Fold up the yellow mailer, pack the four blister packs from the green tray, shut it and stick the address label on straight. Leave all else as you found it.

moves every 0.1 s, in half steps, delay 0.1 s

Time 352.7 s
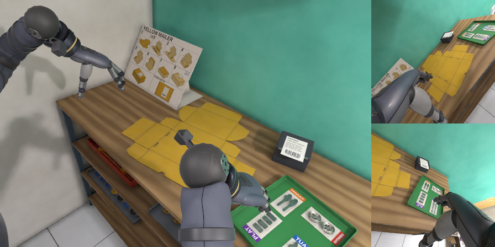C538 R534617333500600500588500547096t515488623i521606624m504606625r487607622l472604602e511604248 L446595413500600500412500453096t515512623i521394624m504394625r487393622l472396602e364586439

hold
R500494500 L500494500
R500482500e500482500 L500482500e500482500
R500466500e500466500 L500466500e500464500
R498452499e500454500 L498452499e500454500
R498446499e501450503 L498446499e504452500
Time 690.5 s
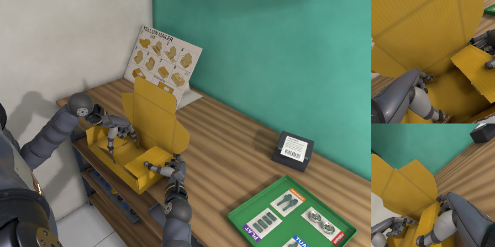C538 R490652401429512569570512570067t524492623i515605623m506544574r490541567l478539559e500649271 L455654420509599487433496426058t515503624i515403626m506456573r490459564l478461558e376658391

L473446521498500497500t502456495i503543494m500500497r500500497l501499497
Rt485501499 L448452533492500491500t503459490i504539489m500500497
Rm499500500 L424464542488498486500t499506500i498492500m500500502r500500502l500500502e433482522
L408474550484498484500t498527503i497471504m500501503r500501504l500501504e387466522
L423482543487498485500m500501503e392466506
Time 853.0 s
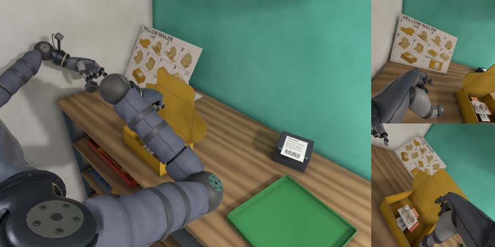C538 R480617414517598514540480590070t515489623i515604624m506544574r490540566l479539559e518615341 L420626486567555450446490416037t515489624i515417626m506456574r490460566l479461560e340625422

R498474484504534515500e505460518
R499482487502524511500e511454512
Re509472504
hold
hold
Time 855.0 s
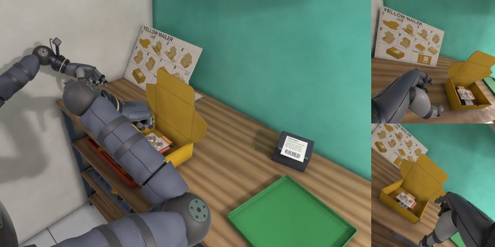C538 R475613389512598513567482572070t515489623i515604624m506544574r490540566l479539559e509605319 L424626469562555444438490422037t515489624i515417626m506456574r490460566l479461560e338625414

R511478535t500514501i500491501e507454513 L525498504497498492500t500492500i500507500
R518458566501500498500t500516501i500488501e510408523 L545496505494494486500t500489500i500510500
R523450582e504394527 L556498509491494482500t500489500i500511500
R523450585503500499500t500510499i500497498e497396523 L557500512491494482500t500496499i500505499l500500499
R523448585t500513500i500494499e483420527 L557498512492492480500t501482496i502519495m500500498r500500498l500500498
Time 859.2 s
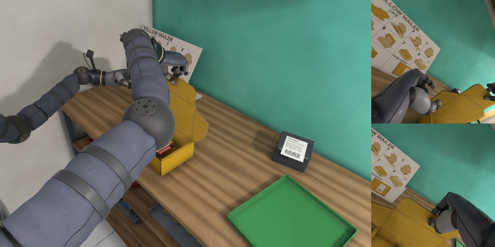C538 R499600444518597517571475566000t515539623i517550625m507544571r490540562l479539556e490568340 L462623476584515448447499415017t515476624i515430626m506457574r490460566l478461560e369637414

Rm500500497r500500497l500500498
hold
Rt506538477m500500497r500501497l500501498
R501500498
Rm500500497r500501498l500501498
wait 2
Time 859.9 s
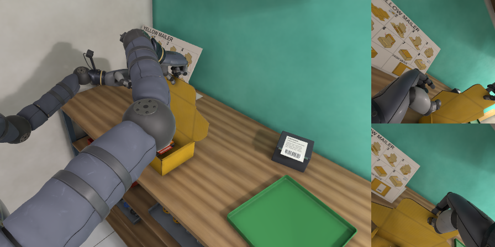C538 R499600444519597517571475566000t515539623i517550625m507544565r490541557l478541552e490568340 L462623476584515448447499415017t515476624i515430626m506457574r490460566l478461560e369637414

R494500495505500494500m500501498r499501499l500501499
R485506485516500483500
R477510479525500475500
R476516476526500473500t506538478r500502499
R479520480526498473500e525538486
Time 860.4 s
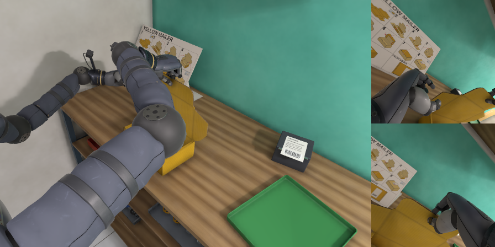C538 R496601441531590530566457561000t515539623i517550625m507545563r490542556l478542551e495568337 L462623476584515448447500415017t515476624i515430626m506457574r490460566l478461560e369637414

R482524482526500471500e521564491
R482528484526500471500e512572495 Le501496498
R482534484524500472500e505576496
R484538483524500472500t506537478i510459471e500582496
R487544486524502472500e495586493
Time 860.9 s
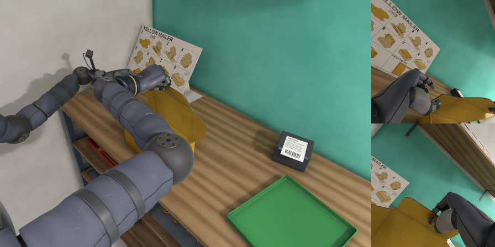C538 R490603436554566552548425545000t515541623i517552625m507545562r490543556l478542551e499586334 L462623475584515448447500415017t515476624i515430626m506457574r490460566l478461560e369637413

R489550490526502473500e489588492
R493558492524500472500e483592489
R496562495524500472500e476590490 L503502504
R502562501524502472500e471584487
R508564506524502472500e463580489
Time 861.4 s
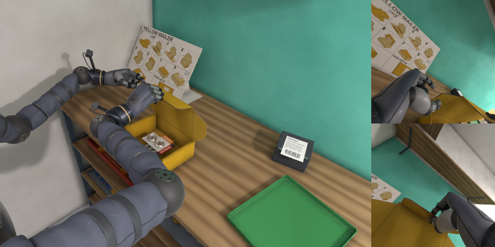C538 R487611433567538564528407525000t515542623i516553626m507545562r490543556l478542551e496604332 L462623475584515448447500415017t515476624i515430626m506457574r490460566l478461560e369637414

R518570514523500474500t506537477i510457471e456574493
R518566516515500481500e459556497
R514548512504502493500e474532498
Rt506534479i511451469
hold
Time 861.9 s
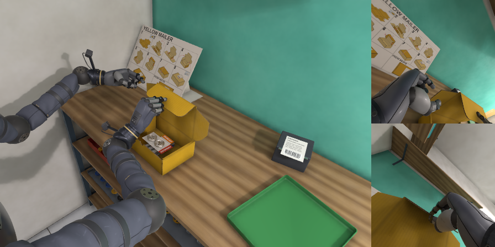C538 R489619436572512568510401508000t515545622i515560627m507545562r490543556l478542551e487619331 L462623475584515448447500415017t515476624i515430626m506457574r490460566l478461560e369637414

R507524504493500505500
hold
hold
hold
Rt503519490i506468487
Rt500502499i500497499
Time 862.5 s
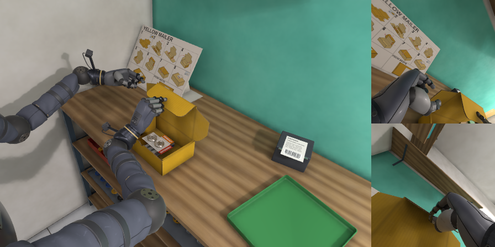C538 R489619436572512569509401507000t515545622i515560627m507545562r490543556l478542551e487619331 L462623475584515448447500415017t515476624i515430626m506457574r490460566l478461560e369637414

Rt500499500i500501500e495514493
Rt500498500i500502500
Rt500496500i500500499
Rt500492501i500501498m500500502r500499502l500499501
Rt500483502i500506497m500499505r500498503l501498503
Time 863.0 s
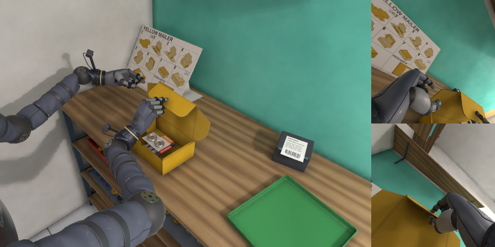C538 R490622436572515568511401510000t515541622i515568628m507545563r490543556l478542551e487621330 L462623476584515448447500415017t515476624i515430626m506457574r490460566l478461560e369637414

Rt500485502i500505496m500497506r500498506l501498505
Rt500489501i501501496m500499506r500499504l500499503
Ri501497497m500500506l500500502
Rt500497500i501494499m500501505r500500502l500500502
Ri500493500
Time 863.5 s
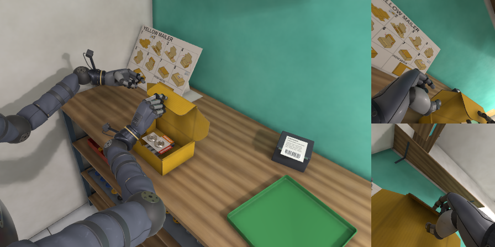C538 R490622436572515568511401510019t515525624i515576623m507543572r490541561l478540556e487621330 L462623476584515448447500415017t515476624i515430626m506457574r490460566l478461560e369637414

Rr500500502e496510495
R504506500i500492500r500500502l501500502
Ri501492500r500500502
Ri501492500
Ri501492500r500499501l500500501
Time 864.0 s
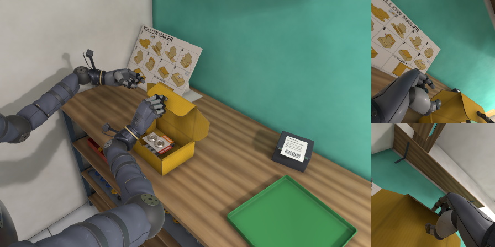C538 R490622436572515568511401510019t515524624i515572624m507544574r490541565l479539559e486622329 L462623476584515448447500415017t515476624i515430626m506457574r490460566l478461560e369637414

Rm500500501r500499501
R492494489495500504500i500493500
R473472466486498513500i500493500
R466460444480490517500
R475468435481478515500i500496500e571494442
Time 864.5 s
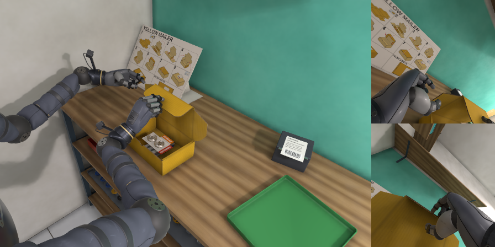C538 R486618431569524568517403517017t515523624i515567626m507544574r490540566l479539559e489622327 L462623476584515448447499415017t515476624i515430626m506457574r490460566l478461560e369637414

R490480436487468511500i500498499e578488433
R499488441488464510500i500500499e576482424
R513492450487464511500i500503500e570476422
R531496462487466511500i500505500e569466421
R544500471488466510500e565458419
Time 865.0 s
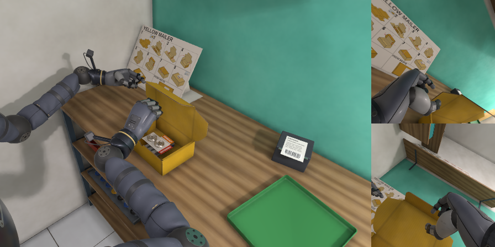C538 R484615416543540581520409535017t515523624i515566625m507544574r490540566l479539559e509618308 L462623476584515448447500415017t515476624i515430626m506457574r490460566l478461560e369637414

R551502475488464510500
R551502475488464510500
R551502475487466511500
R551500477487466511500
R551502477486464509500
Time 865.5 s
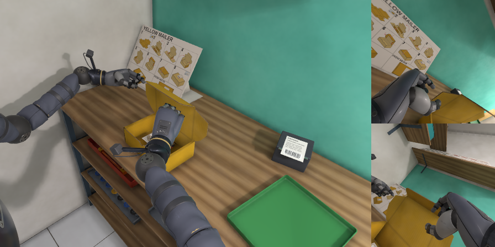C538 R497616410512553584514415551018t515523624i515569625m507544574r490540566l479539559e523607287 L462623476584515448447500415017t515476624i515430626m506457574r490460566l478461560e369637414

R551504477486464509500
R551504477487464511500
R550502479487464511500
R548504478485464510500
R548504478486466509500
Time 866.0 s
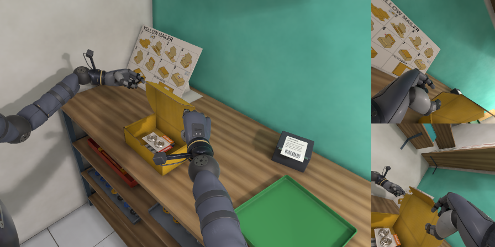C538 R509617403480562576502423564018t515523624i515569625m507544574r490540566l479539559e526604273 L462623476584515448447500415017t515476624i515430626m506457574r490460566l478461560e369637414

R548506478488466510500e495512513
R543504482488470514500e495510522
R532506490491486522500e498506517
R519506499493500526500
R512506502495512531500
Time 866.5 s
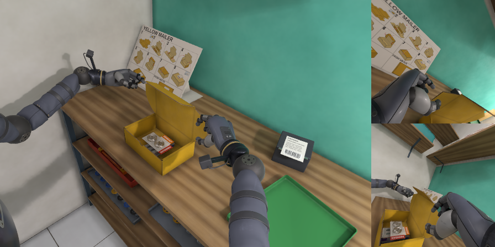C538 R519618398455564563499430571018t515523624i515569625m507544574r490540566l479539559e525606276 L462623476584515448448499415017t515476624i515430626m506457574r490460566l478461560e369637414

R510506503496516534500
R510508503496518534500
R509506505495518531500
R508508506494518533500
R508508506496518534500
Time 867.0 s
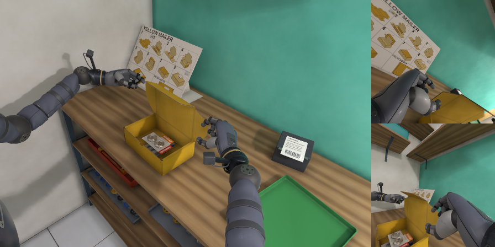C538 R522619400447552567530437572018t515523624i515569625m507544574r490540566l479539559e524609274 L462623476584515448447499415017t515476624i515430626m506457574r490460566l478461560e369637414

R509508505496518534500
R509506505496518534500
R509506505496518534500
R509508505496518534500
R507508504494516533500
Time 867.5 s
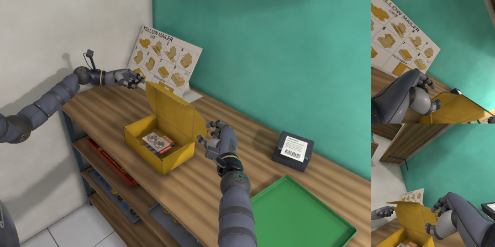C538 R524621401444537575560455566018t515523624i515569625m507544574r490540566l479539559e523611272 L462623476584515448447499415017t515476624i515430626m506457574r490460566l478461560e369637414

R507508504494516533500
R508506506497518532500
R508508506497518532500
R506506505496518534500
R507506504494518533500
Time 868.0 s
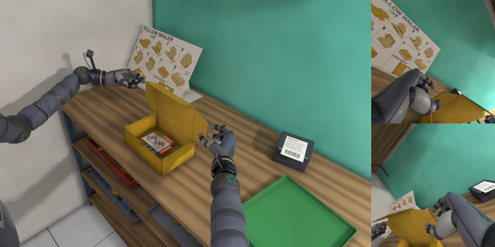C538 R527622403448522583582483555018t515523624i515569625m507544574r490540566l479539559e522613272 L462623476584515448447499415017t515476624i515430626m506457574r490460566l478461560e369637414

R507508504494518533500
R505504503497514528500
R501504503
hold
R500500500500500500500
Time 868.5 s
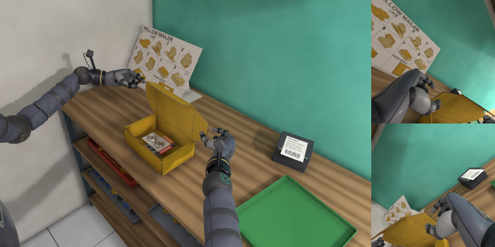C538 R528624404453515587588500547018t515523624i515569625m507544574r490540566l479539559e522614272 L462623476584515448447499415017t515476624i515430626m506457574r490460566l478461560e369637414

hold
R498500508 L507500495
R491502529 L524504485500498500500
R488506545500498500500 L536506478
R487508550498496499500 L539508477500498500500
R490506540 L533506481
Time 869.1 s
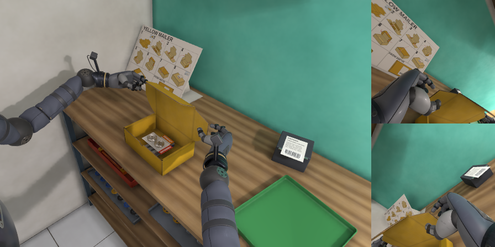C538 R526625411452515587588500548018t515523624i515569625m507544574r490540566l479539559e521615277 L468624473585515449448499414017t515476624i515430626m506457574r490460566l478461560e371639412

R494502520500500500500
hold
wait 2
L500500500
hold
L500500500
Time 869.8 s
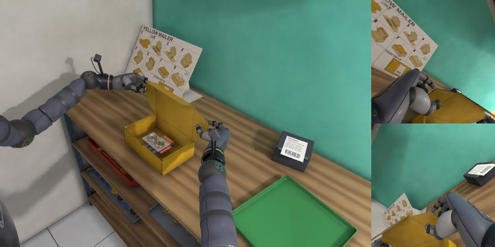C538 R525625415452515586587500549018t515523624i515569625m507544574r490540566l479539559e520615283 L471625471585515449449500414017t515476624i515430626m506457574r490460566l478461560e373640411

hold
L502500501
hold
L500500500
Rt500503500i499499500 Lt500496500i500505500
Rt500505500i499498500 Lt500494500i500506500
Li500507500
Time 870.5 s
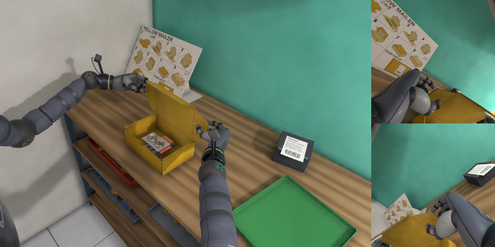C538 R525625415452515586587500549018t515524624i515569625m507544574r490540566l479539559e520615283 L471625471585515449449499414016t515475624i515431626m506457574r490460566l478461560e373640411

Rt500504500i500497500 Lt500495500i500507500
Rt500503500i500497500 Lt500496500i500507500
Rt500503500i500497500 Lt500496500i501507500
Rt500503500i500497500 Lt500496500i501507500
Rt500503500i500497500 Lt500496500i501507499
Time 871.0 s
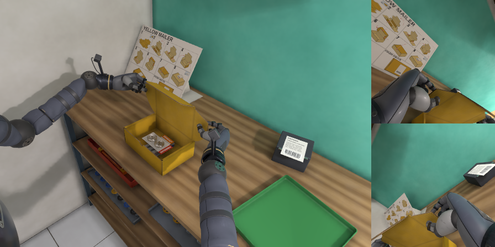C538 R525625415452515586587500549009t515531624i515565625m507544574r490540566l479539559e520615283 L471625471585515449449500414002t515467624i516443626m506457574r490460566l478461560e373640411

Rt500503500i500497500 Lt500495500i501506499
Rt500503500i500497500 Lt500495500
Rt500503500i500497500 Lt500495500i500501500
Rt500503500i500497500 Lt501496498i501506498
Rt500503500i501496500 Lt501491496i502512495m500500497r500500497l501500498
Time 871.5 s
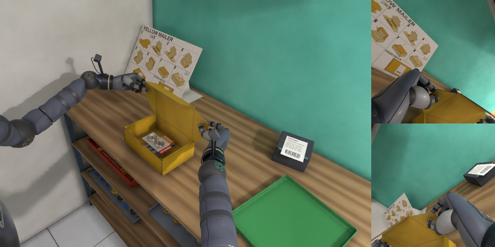C538 R525625415452515586587500549002t515535624i515561625m507544574r490540566l479539559e520615283 L471625471585515449449500414000t515462625i516447626m506457574r490460566l478461560e373640411

Rt500503500 Lt501487495i503517493
Rt500504500i501496500 Lt501486495i502514494m500500497r500500497l501499497
Rt500502500i500496500 Lm500500497r500500497l501499497
Rt500499500 Lm500500497
Ri500496500 Lm500500497r500500497l500500498
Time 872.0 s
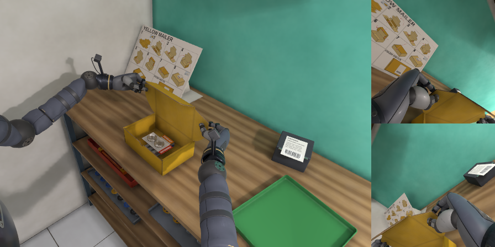C538 R525625415452515586587500549000t515538624i516556625m507544574r490540566l479539559e520615283 L471625471585515449449499414000t515462624i517449625m506456570r490460562l479460556e373640411

Ri501496500 Lt502487495m500500497r500500497l500500498
Rt500501500
Rt500507498i501496498m500500499 Lm500500497r500499497l500499498
Rt501512496i501491496m500500497r500500497l501500497
Rt501515495i502488494
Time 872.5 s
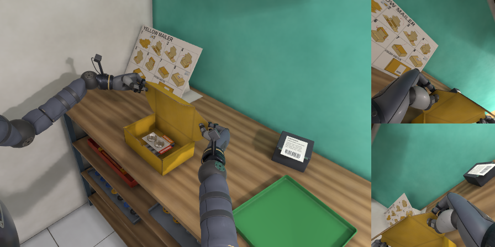C538 R525625415452515586587500549000t515537624i517552625m507544574r490540566l479539559e520615283 L471625471585515449449499414000t515462624i517449625m506456566r490460559l479460553e373640411

Rm500500497r500500497 Lm500499498r500499499l500499498
Rm500500497r500500497l501500498
Rm500500497l500500498
Rt501512496m500500497r500500497l500500498 Lr500499499
Rm500500497r500500497l500500498
hold
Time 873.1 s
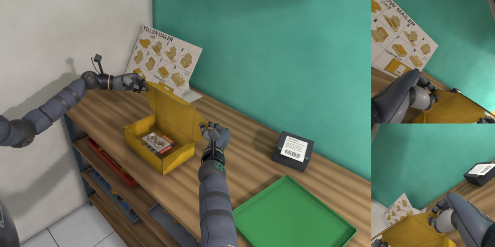C538 R525625415452515586587500549000t515539624i517552625m507544568r490540560l479539555e520615283 L471625471585515449449499414000t515462624i517449625m506455563r490458556l478458551e373640411

Rm500500497r500501498l500501498
hold
Rm500500497r500501498l500501498
hold
L498500499
R498500499500502500500m500501499r499502499l500501499 L498502499500498500500
R488504496500514500500 L497504489500486500500
R474506493500528500500 L491506477500470500500
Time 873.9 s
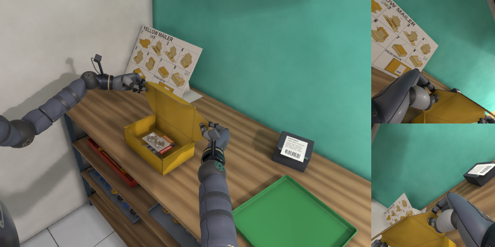C538 R525625415452515587588500548000t515539624i517552625m507544563r490541556l478541551e520615283 L471625471585515450449500414000t515462624i517449625m506455563r490458556l478458551e373640411

R469506490500534500500 L491508470500464500500
R469506495500536500500 L494508468500464500500
R469506499500538500500 L499508468500464500500
R464508499500538500500 L501508464500466500500
R459506501502536501500t501508497e442550537 L503506459500466500500t501490497r499499500
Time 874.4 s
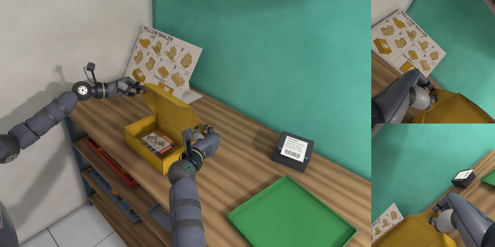C538 R521626413481515597598500519000t515542623i517555625m507545563r490543556l478542551e509632283 L468625466597515479479500402000t515460623i516448626m506455563r490458556l478458551e364648399

R455506504502536501500 L507506456499464502500
R452506509500536500500 L512506456497462501500e582540387
R452506513499536502500 L514506456498462499500e581526389
R450506526499536502500 L522506453500462500500e589512386
R449506532500536500500 L529506452499464502500e592500385
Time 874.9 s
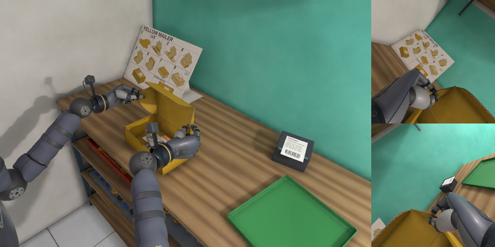C538 R512626412515515598599500485000t516541623i517554625m507545563r490543556l478542551e494643295 L468626457598514513513500401000t516461624i517448625m506455563r490457556l478458551e380660372

R453514516500524500500 L515514458499478502500e544498417
R456526493 L493526462e480506456
R460536481 L479536467498500499500t500486495e446510478
R462540482 L479540471e440510485
R467546485 L483544473e442506486
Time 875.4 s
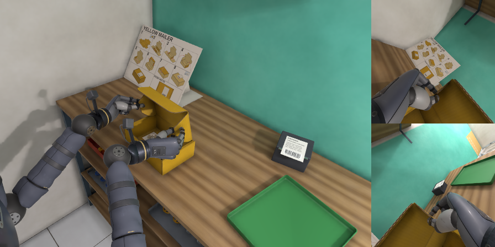C538 R502630412534514593594500466000t515539624i517555625m507545563r490543556l478542551e482647303 L467630448594514530531500405000t514464624i516447626m506455563r490457556l478458551e385661354

R471550487 L485548476t504485495i503516494e443504488
R474550489 L489552478e449502489
R478550491 L490552481e455500490
R484536496 L496536487e471500496
hold
